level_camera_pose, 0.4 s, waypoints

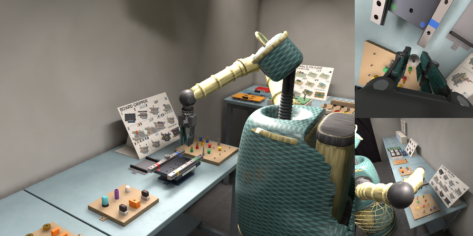R 54 685 1646, 0 100 0, -90 0 43, 25. Base. Camera 783, 0 32 95, 100 0 0
R513671662500600500410500543025 B500500500

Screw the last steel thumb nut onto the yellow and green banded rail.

R512668642500600500400500499000
